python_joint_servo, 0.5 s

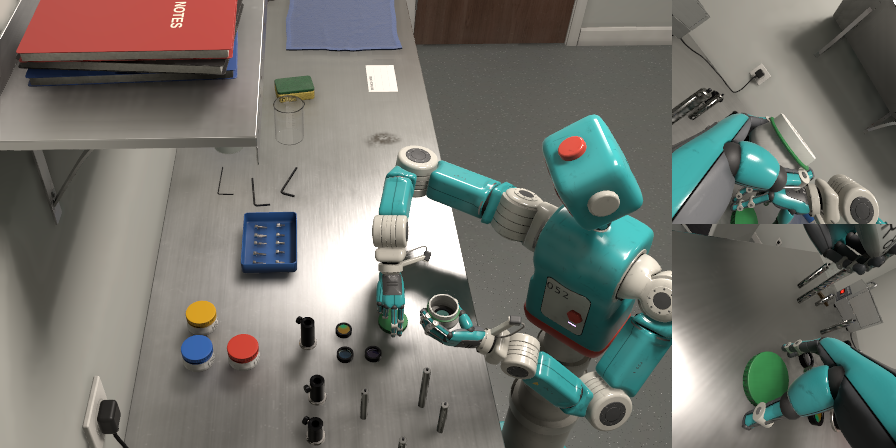R joints 117 85 -104 118 103 -59 -14, 326 -219 18, 1 0 -100, 71 71 0, 63, tips 10 -8 81, 16 68 83, 4 70 83, -7 27 43, -14 25 39. L joints 38 2 -39 113 43 -24 93, 341 -122 139, -16 -90 40, -98 17 0, 39, tips 11 -8 83, 14 -63 84, 3 -52 84, -9 -55 80, -19 -57 72. Torso joints 288. Camera 1072 306 1114, -54 -49 -69, -68 73 1
right.servo_j([2.051, 1.481, -1.812, 2.052, 1.795, -1.026, -0.249])
right.gripper.move(0.063)
right.move_thumb(0.010, -0.008, 0.081)
right.move_index(0.016, 0.068, 0.083)
right.move_middle(0.004, 0.070, 0.083)
right.move_ring(-0.007, 0.027, 0.043)
right.move_little(-0.014, 0.025, 0.039)
left.servo_j([0.658, 0.040, -0.681, 1.965, 0.752, -0.427, 1.630])
left.gripper.move(0.039)
left.move_thumb(0.011, -0.008, 0.083)
left.move_index(0.014, -0.063, 0.084)
left.move_middle(0.003, -0.052, 0.084)
left.move_ring(-0.009, -0.055, 0.080)
left.move_little(-0.019, -0.057, 0.072)
torso.move(0.288)

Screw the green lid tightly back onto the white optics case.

right.servo_j([2.032, 1.484, -1.821, 2.054, 1.784, -1.003, -0.256])
right.move_thumb(0.010, -0.004, 0.082)
right.move_middle(0.004, 0.068, 0.083)
right.move_ring(-0.007, 0.027, 0.042)
left.gripper.move(0.024)
left.move_thumb(0.012, -0.041, 0.075)
left.move_index(0.013, -0.046, 0.085)
left.move_middle(0.003, -0.038, 0.080)
left.move_ring(-0.008, -0.054, 0.080)
